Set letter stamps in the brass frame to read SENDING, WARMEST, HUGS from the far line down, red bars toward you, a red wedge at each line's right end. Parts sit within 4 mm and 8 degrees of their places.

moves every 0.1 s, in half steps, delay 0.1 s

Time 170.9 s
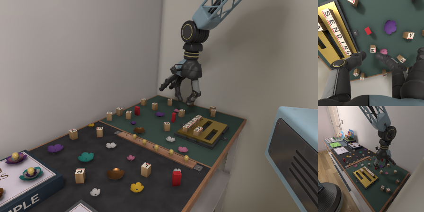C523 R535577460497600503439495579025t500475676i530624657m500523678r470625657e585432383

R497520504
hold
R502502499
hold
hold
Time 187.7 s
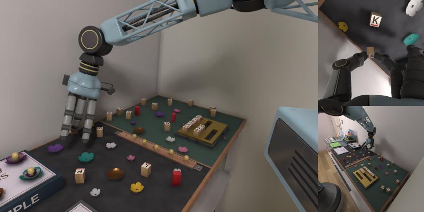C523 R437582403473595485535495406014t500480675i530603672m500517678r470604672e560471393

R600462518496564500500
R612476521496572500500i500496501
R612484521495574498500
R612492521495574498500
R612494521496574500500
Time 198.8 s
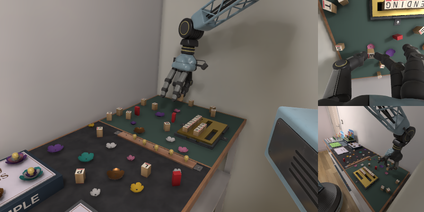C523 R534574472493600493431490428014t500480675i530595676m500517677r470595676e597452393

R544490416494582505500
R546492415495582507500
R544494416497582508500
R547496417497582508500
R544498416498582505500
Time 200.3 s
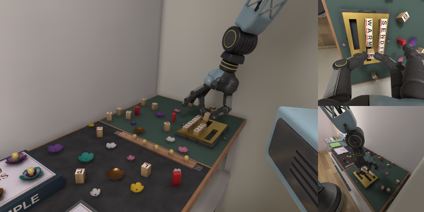C523 R556578431482598513422478559014t500480675i530595676m500517677r470595676e600413369

R498538501498500501500
R498538501
R500522500
R504508498
R504506498499500498500
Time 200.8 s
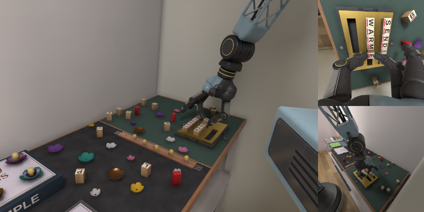C523 R556585431482598512422479559014t500480675i530595676m500517677r470595676e599417373

R498508501494500488500
R491506505487500480500
R489504501487500480500
R493502499493502486500
hold
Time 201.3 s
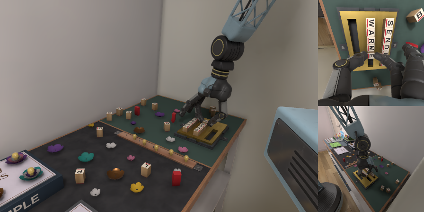C523 R555586431492600504421491560014t500481675i530595676m500518677r470595676e588419374

R496502497
R499502498
hold
hold
hold
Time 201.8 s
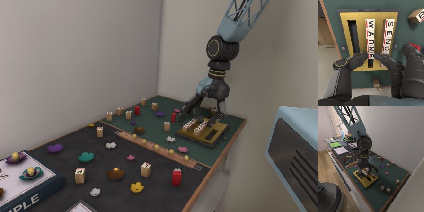C523 R554587431495600504421494561014t500481675i530595676m500518677r470595676e584419373

Rt500508497m500487495
Rt500499500m500499500
Rm500501500
hold
Rt500499500
Rm500500499
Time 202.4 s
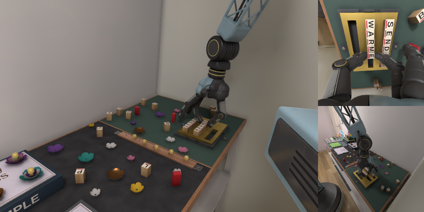C523 R554587431495600504421494561018t500479676i530595676m500520678r470595676e584419373

Rt500497500m500502500
hold
Rm500502500
Rm500502500
R500492500m500502500
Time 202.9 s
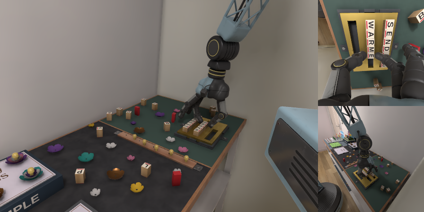C523 R554587430495600504421494561021t500476676i530595676m500521678r470595676e584419373

R500476500m500502500
R499460512i500508496r500509496
R498452530502498499500i500517491r500517491
R495452559503498496500t500499500i500521488r500521487
R491456588504498495500i500519487r500518487
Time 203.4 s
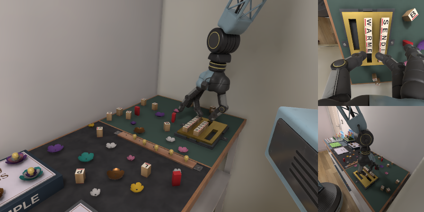C523 R554580433495600504420494560024t500476676i530602673m500523677r470602673e586416371

R489464605507500496500m500500501r500512491
R490468611507500496500r500509492
R491470613509498495500r500506495
R490472616509498495500
R491476617509498495500
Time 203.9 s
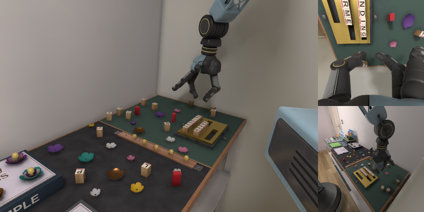C523 R552569461499600509419494559025t500475676i530616664m500523678r470622659e583422375

R492482619509500495500
R493498612509500495500
R493520600508498498500
R495542573506498499500
R499558537
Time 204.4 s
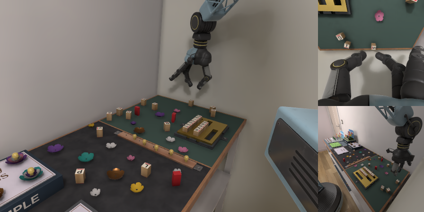C523 R550567491503599515419494558025t500475676i530616664m500523678r470624657e579440386

R498558510
R500546500
R502528499
R500512500
hold
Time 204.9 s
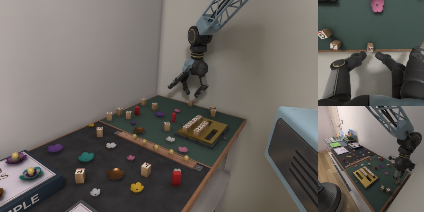C523 R550580496503599516418493557025t500475676i530616664m500523678r470624657e578451391

hold
hold
R503520501t500498500m500502500
R504540503
R501546502
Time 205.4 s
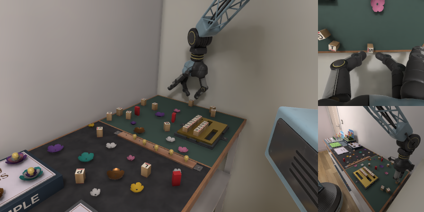C523 R550583496503599517418493557026t500474676i530616664m500524678r470624657e578452391

R500532500
R499516498
hold
hold
hold
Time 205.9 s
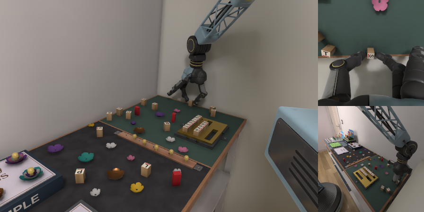C523 R550589496503599517418493557029t500473676i530616664m500525678r470624657e577457393

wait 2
Rt500503500i500509492m500496500
Rt500505500m500494500
Ri500508493
Rt500505500m500494500
Rt500505500
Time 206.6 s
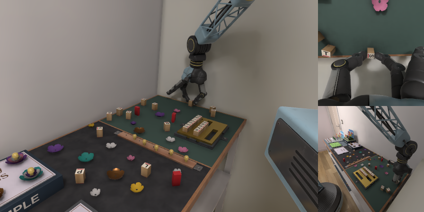C523 R550589496503599517418493557019t500477676i530621661m500520678r470624657e577456393

Rt500504499m500493498
Rt500512495i500499500m500480491r500494505
Rt500518492i500495504m500470485r500493506
Rt500515493i500493506m500475488r500493506
Rt500515494i500494505m500475489r500492506
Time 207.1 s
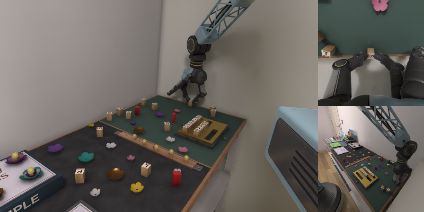C523 R550589496503599517418493557014t500480675i530616665m500517678r470619661e577456393

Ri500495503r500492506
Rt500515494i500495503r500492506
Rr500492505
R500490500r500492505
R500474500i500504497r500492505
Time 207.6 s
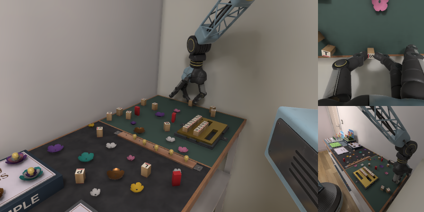C523 R550589496503599517418493557014t500480675i530603673m500517678r470608670e577456393

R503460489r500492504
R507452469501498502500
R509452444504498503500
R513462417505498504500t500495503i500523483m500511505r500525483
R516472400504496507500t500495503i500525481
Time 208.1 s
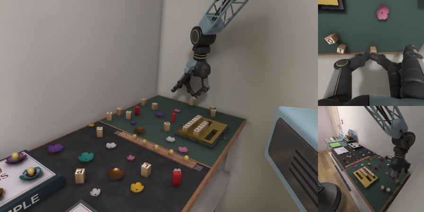C523 R551578488502598519418490556000t500486673i530602674m500505673r470599674e579444388

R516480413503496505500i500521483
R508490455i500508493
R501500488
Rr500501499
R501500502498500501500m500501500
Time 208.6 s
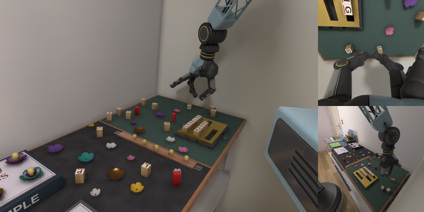C523 R553575473498598521417487554010t500482676i530625657m500515678r470624658e583428379

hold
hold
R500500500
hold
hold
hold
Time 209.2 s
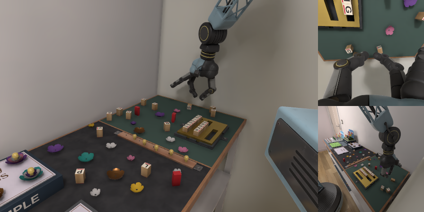C523 R553575473498598521417487554011t500482676i530625657m500516678r470625657e583428380

R495508507514494493500t500496500m500504500
R489514513528488484500t500493500m500507500
R483514511529486483500t500490500m500510500e411496476
R488510511525488487500e420500476
R494512510522490491500t500495500
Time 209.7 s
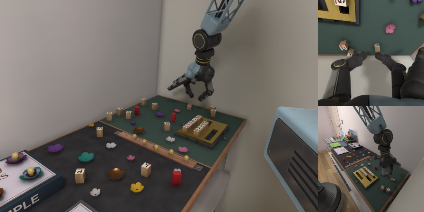C523 R551577476505593536412487545025t500475676i530625657m500523678r470625657e571427377

R490512507522490491500
R488512508522492491500
R491512509522492491500
R492510511522490491500
R490512507522490491500
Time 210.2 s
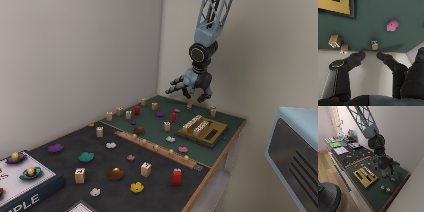C523 R549580479507584554407486535031t500472676i530625657m500526678r470625657e548431370

R491512509523492493500
R491512509523492493500e387572455
R492510511523490493500e399576458
R494516510523492493500e406588461
R493526508521492493500e414596464
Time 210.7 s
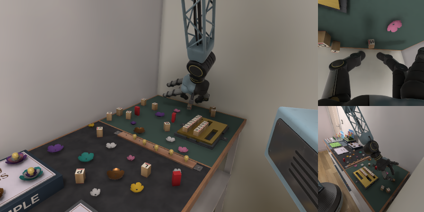C523 R547583483507572570404486524031t500472676i530625657m500526678r470625657e520447360

R495522507516494496500
R499510503
hold
hold
hold
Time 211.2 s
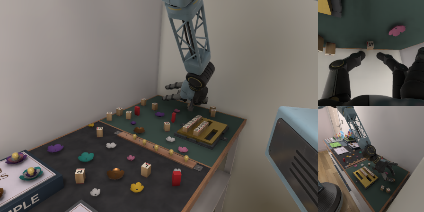C523 R546586484506565576403486520031t500472676i530625657m500526678r470625657e509460355

hold
hold
R502502499
hold
R503500501
hold
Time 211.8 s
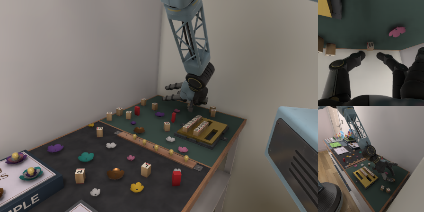C523 R546587484506565576403486520031t500472676i530625657m500526678r470625657e508461355

hold
R497508499
R495516498500502500500
R496520497
R499518498
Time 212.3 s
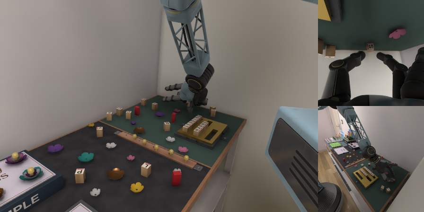C523 R546588484506565576403486520031t500472676i530625657m500526678r470625657e508462355

R502516499
R501516502
R500510500
R502506499
hold
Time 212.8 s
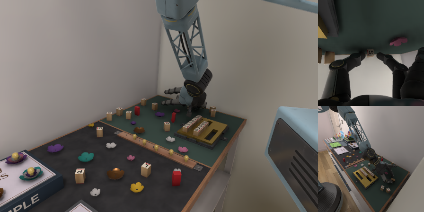C523 R546592484507565576403486521031t500472676i530625657m500526678r470625657e507466356

hold
hold
Rt500502501m500497500
Rt500506500m500493500
Rt500509500m500490500
Rt500504499i500499501m500493498r500499501
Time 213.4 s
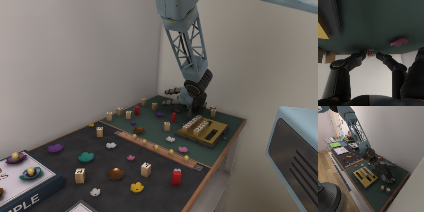C523 R546592483507565576403487521025t500475676i530625657m500523678r470625657e506467355

R498502501t500511497i500495504m500484494r500495504
Rt500517494i500493506m500475489r500493506
Rt500519492i500493506m500474488r500493506
Ri500492506m500475489r500492506
Ri500492506r500492506
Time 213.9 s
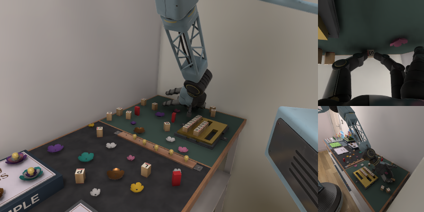C523 R546593484507565576403486521014t500480675i530618663m500517677r470618663e507467356

Rt500515494i500492506m500478491r500492506
Rt500510497i500492505m500486495r500492505
R500492500t500507498i500492505m500490497r500492505
R500476500
R501466497495504503500i500493504r500494504e518452500
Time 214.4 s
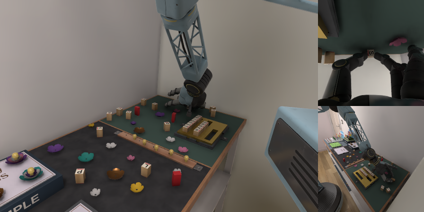C523 R546592484507565576403486521015t500479675i530606671m500518677r470606671e507466355

R501468493482512505500r500494503e549420517
R501470493474520507500t500509497m500488495r500496502e584398536
R499472494472522508500t500512496i500497501m500483494r500499500
R496480493472520510500t500514495m500481492r500498501
R496488493472520512500t500515494i500498501m500478490e619432556
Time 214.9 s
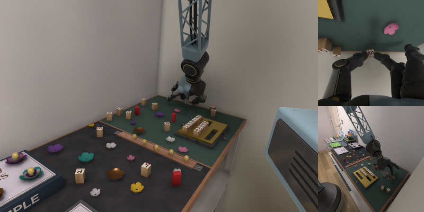C523 R546584481513577562408486536015t500480675i530599675m500518677r470600674e521447361

R499490494471522513500t500517493i500497501m500475489r500497501e609452549
R498492492470522516500i500496501m500474488e595470543
R499492489466528522500i500497501r500498500e595482543
R499496485461534529500r500497501e592494547
R501496484458538535500e592504547
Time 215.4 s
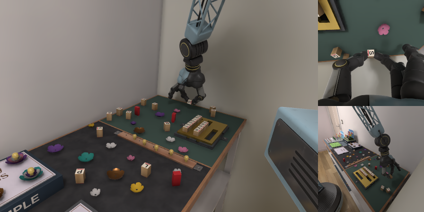C523 R545583478511593536421486560014t500480675i530595676m500517677r470596675e546436372

R501498484458538540500e599510548
R502498483462538544500e608514548
R502500483466540547500e618516545
R503502480469542550500e624516539
R503504480475540551500e622514531
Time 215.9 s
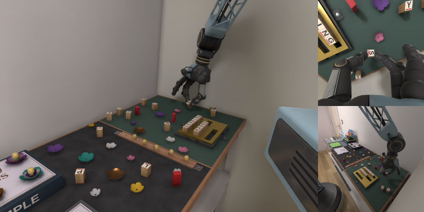C523 R545582473482598504453487588014t500480675i530595676m500517677r470594676e571438383

R505506479480538553500e620514523
R504506478485536550500
R503508480489534548500
R503514485493530542500
R506524490496522531500
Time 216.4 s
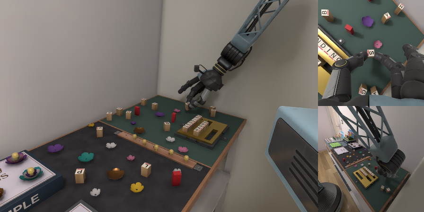C523 R544584467443582504490488599014t500480675i530595676m500517677r470594676e602441388

R504528495498514522500
R501526497i500499500m500476489
R500518500t500514494m500479491
R499512498t500509497i500498501m500487496r500498501
R499508498t500507497i500499501m500490496r500499501
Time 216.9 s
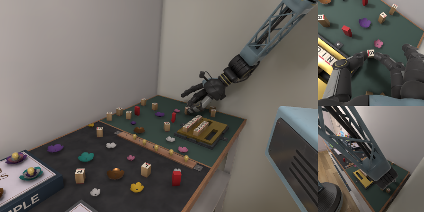C523 R545589467434574508500489599014t500480675i530594676m500517677r470594676e617449391

hold
Ri500501500m500489496r500501500
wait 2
Rt500504499m500493498
Rt500501500i500499500m500499500
Rt500499500m500501500
hold
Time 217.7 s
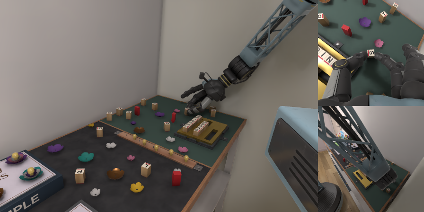C523 R545590466434574508500489599016t500479675i530594677m500519678r470594677e617450391

Rt500499500
Rt500499500m500501500
Rt500496500m500504500
Rt500493500i500513493m500506500r500513493
Rt500494500i500520489r500517491
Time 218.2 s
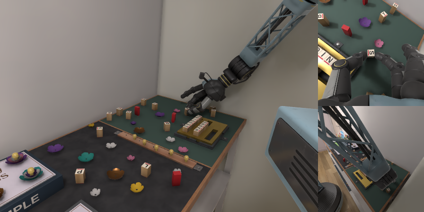C523 R545590466434574508500489599020t500477676i530593677m500521678r470594677e617450391

Ri500520488r500517490
Ri500515490r500516489
Ri500512492r500512491
R500494500i500508494r500511491
R502482499i500507495r500507494
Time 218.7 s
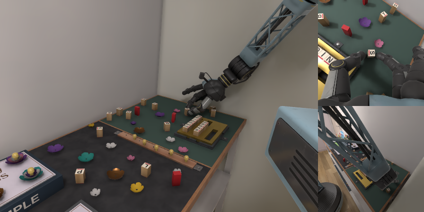C523 R545590466434574508500489599031t500472676i530617663m500526678r470617663e617450391

R500466500500500496500
R496450500500500482500i500505496
R491448500497498468500
R488460499498496456500e378432469
R488476499498496449500e378450469
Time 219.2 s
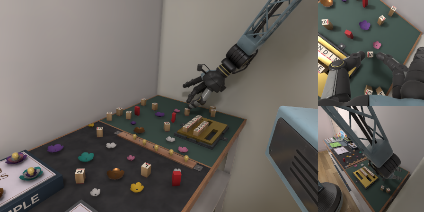C523 R544581466443581507498490599031t500472676i530624658m500526678r470624657e606439387

R491484500498498449500e377466471
R489486501500498448500e375480472
R488494502500496448500e377496476
R489504501501496450500e383512479
R494516501501496463500e415520488
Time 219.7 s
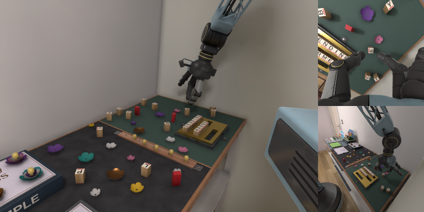C523 R542577466483598505492494599031t500472676i530625657m500526678r470624657e576431380

R496524502502498481500e454520499
R501520502e484514504
hold
hold
hold
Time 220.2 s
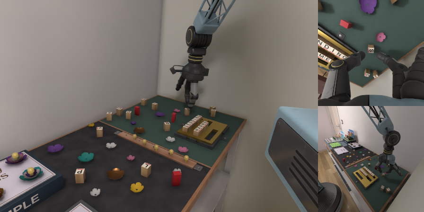C523 R542581467499600505490495599031t500472676i530625657m500526678r470624657e565435379

R502520504
R500538504t500501500m500498500
R499542503t500505499i500497502m500492498r500497503
R498530501t500501500i500499500m500498500r500501500
R500514500i500501499m500501500
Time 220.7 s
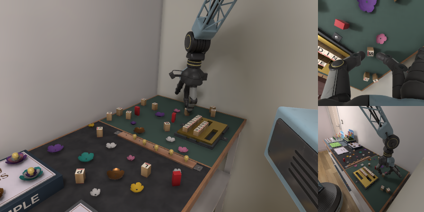C523 R541587467499600505489495599029t500472675i530624658m500524678r470624658e564439382

hold
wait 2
Rt500501500m500499500
Rt500504500m500496500
hold
Rt500504500m500496500
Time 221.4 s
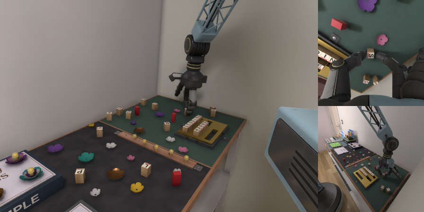C523 R541589467499600505489495599027t500474675i530625656m500524678r470624658e564440382

Rt500504500m500496500
Rt500504500m500496500
Rt500504500m500496500
Rt500502499i500499501m500496498
Rt500509497i500494505m500485494r500498502
Rt500515493i500493506m500475488r500494505
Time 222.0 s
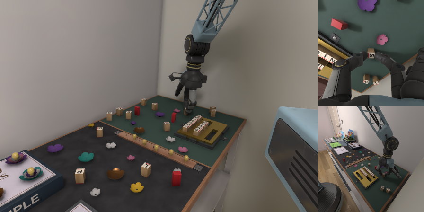C523 R541589467499600505489495599017t500479676i530625657m500519678r470624658e564440382

Rt500517493i500493506m500473488r500490508
Rt500518493i500492506r500491507
Ri500492506r500492506
Ri500492506r500492505
Ri500492505r500492505
